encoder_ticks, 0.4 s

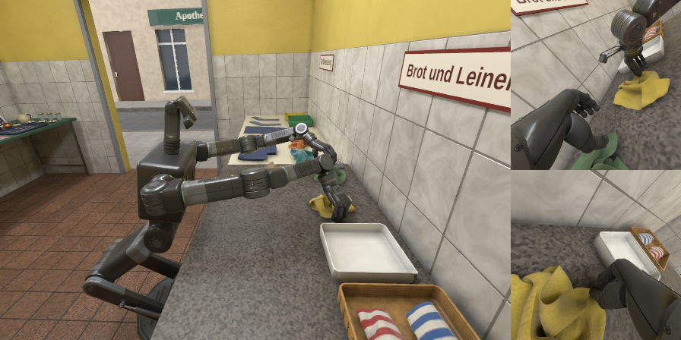R joints 107 0 -104 33 -112 90 -87, 723 -140 14, 0 0 -100, 50 -87 0, 0, tips 16 47 122, 22 50 126, 7 46 124, -13 47 122, -27 49 110. L joints 96 27 -58 43 109 -62 -50, 742 159 111, 24 -35 -90, -51 75 -43, 50, tips 15 -14 125, 21 -80 126, 4 -79 126, -13 -80 121, -28 -82 109. Torso joints 171. Base. Camera 381 -968 604, 1 91 -41, 100 -3 -3
3266,2045,868,2419,775,3067,1057,0,16,47,122,22,50,126,7,46,124,-13,47,122,-27,49,110,3137,2350,1388,2538,3288,1345,1485,50,15,-14,125,21,-80,126,4,-79,126,-13,-80,121,-28,-82,109,171,0,0,2048

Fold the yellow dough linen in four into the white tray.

3301,2032,878,2408,789,3100,1037,0,20,75,106,19,30,116,5,37,119,-13,48,121,-28,49,110,3136,2352,1388,2542,3288,1345,1487,50,15,-14,125,21,-80,126,4,-79,126,-13,-80,121,-28,-82,109,171,0,0,2048
